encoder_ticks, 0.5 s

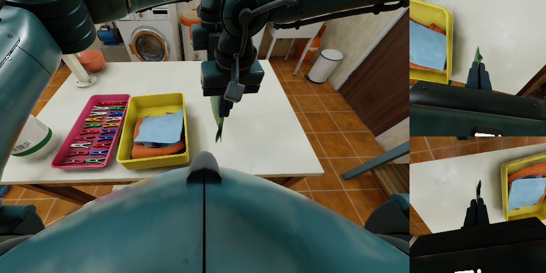R joints 120 25 -107 114 -69 74 -104, 369 -48 1085, 4 3 -100, -13 99 2, 2. L joints 105 -2 -104 52 -67 90 58, 542 -25 1085, -5 -1 -100, 12 -99 1, 2. Torso joints 442. Base. Head 0 55. Camera 101 -1 1359, 57 0 -82, 0 -100 0
3410,2332,830,3348,1266,2895,862,2,3243,2029,868,2635,1288,3069,2709,2,442,0,0,2048,2047,2674

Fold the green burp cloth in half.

3410,2334,830,3350,1265,2895,861,5,3243,2027,868,2633,1288,3069,2709,4,442,-2,69,2049,2046,2673
